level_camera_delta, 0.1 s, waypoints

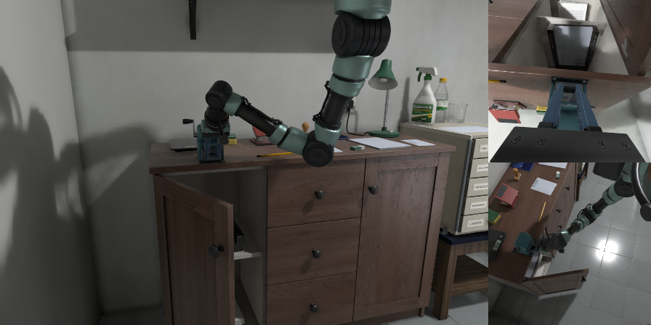R -103 239 1058, -15 79 59, -97 0 -25, 23. Camera 637, 0 25 97, 100 1 0

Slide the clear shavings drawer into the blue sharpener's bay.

R499500506500500500477
